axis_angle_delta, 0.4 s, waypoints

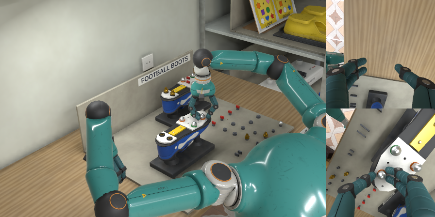R 495 -6 168, 1 0 -100, 57 82 0, 20, tips 0 -19 146, 12 18 146, -12 18 147. L 349 457 177, 0 -1 -100, 91 41 0, 62, tips 0 40 145, 12 -39 146, -12 -39 147. Base. Camera -741 850 1076, 76 -42 -50, -51 -86 -5

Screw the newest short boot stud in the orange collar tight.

right position: 0.0 0.0 -0.1; rotation: -0.35 0.64 -0.68 0.3; gripper: 1.2; thumb: 0.0 0.6 -0.1; index: 0.0 -0.4 0.0; middle: 0.0 -0.5 0.0
left position: 0.0 0.0 0.0; gripper: 6.3; thumb: 0.0 0.0 0.0; index: 0.0 0.0 0.0; middle: 0.0 0.0 0.0
base: 0.0 0.0 0.0
